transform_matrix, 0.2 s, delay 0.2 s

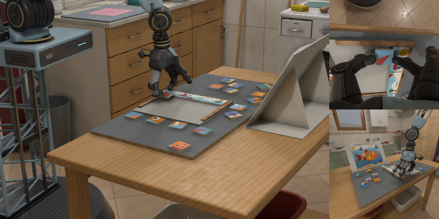R 562 105 48, 0 9 -100, 12 99 9, 39, tips 0 -32 158, 30 114 166, 0 30 160, -30 118 163. Camera 1407 -1544 667, -43 83 -35, 89 45 -3
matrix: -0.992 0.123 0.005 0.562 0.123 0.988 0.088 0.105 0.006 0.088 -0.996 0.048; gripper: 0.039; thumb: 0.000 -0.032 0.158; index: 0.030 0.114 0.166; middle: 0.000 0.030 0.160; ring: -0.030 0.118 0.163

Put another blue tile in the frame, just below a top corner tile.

matrix: -0.991 0.130 0.014 0.561 0.130 0.988 0.083 0.103 -0.004 0.084 -0.996 0.039; gripper: 0.025; thumb: 0.000 -0.031 0.157; index: 0.030 0.113 0.166; middle: 0.000 0.028 0.159; ring: -0.030 0.119 0.163
